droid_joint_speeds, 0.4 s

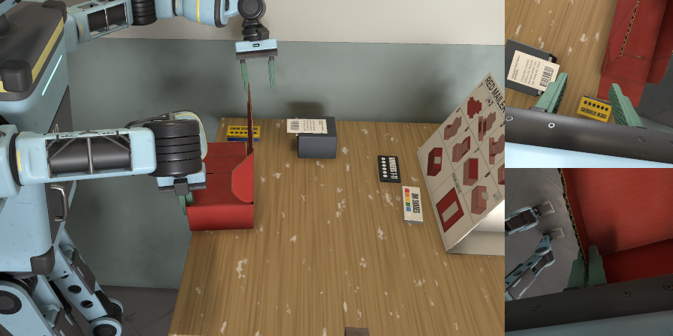R joints 96 -4 -119 95 81 -63 15, 327 68 42, 8 0 -100, 100 -3 8, 3. L joints 93 56 -86 70 111 -81 -79, 530 379 215, 6 -42 -91, -100 1 -6, 60. Torso joints 519. Base. Camera 412 -1010 917, 6 82 -58, 100 -8 -1

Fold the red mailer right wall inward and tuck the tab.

[0.00, 0.24, 0.01, 0.19, 0.07, 0.01, -0.01, 0.97, 0.00, 0.00, 0.00, 0.01, 0.00, 0.00, 0.00, 0.46, 0.000, 0.000, 0.000, 0.000]
